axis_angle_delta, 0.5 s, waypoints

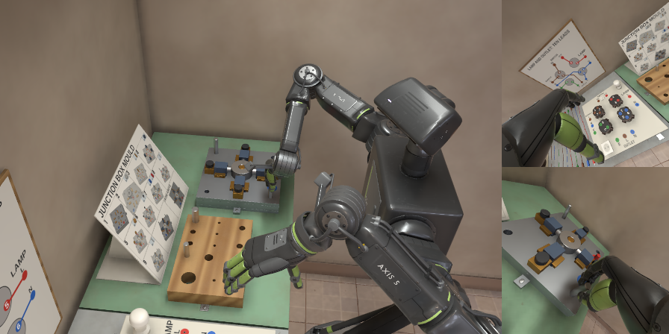R 359 -286 97, 2 -5 -100, 19 -98 6, 10, tips 13 34 124, 24 59 125, 6 59 125, -10 43 56, -22 41 51. L 352 390 470, 0 0 -100, -100 0 0, 96, tips 15 12 123, 21 -106 124, 4 -106 125, -13 -107 122, -28 -104 102. Base. Camera 349 936 1173, 5 -77 -63, -100 -9 3

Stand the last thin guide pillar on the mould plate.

right position: 0.0 -0.1 1.3; rotation: 0.51 0.80 -0.33 0.1; gripper: 2.8; thumb: 0.1 -0.9 0.0; index: 0.0 0.9 0.0; middle: 0.0 1.0 0.0; ring: 0.0 -0.2 0.7; little: 0.1 -0.2 0.6
left position: 0.0 0.0 0.0
base: 0.0 0.0 0.0
